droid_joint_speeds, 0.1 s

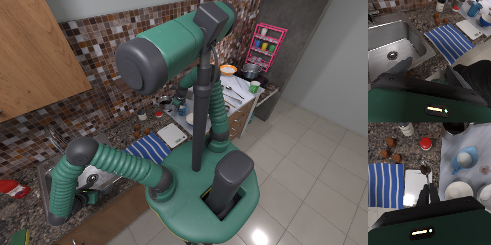R joints -1 15 -11 119 17 32 -37, 490 -230 422, 27 7 -96, 26 -97 1, 7. L joints 46 37 -28 116 59 73 -158, 330 431 377, 50 -50 -71, -71 -71 0, 104. Torso joints 733. Base. Camera -223 288 1218, 53 -44 -73, -65 -76 -2

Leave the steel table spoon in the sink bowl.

[0.02, 0.01, 0.00, -0.01, 0.01, 0.00, -0.02, 1.00, -0.01, -0.01, 0.00, 0.01, 0.00, -0.01, 0.00, 0.05, 0.000, 0.000, 0.316, 0.00]
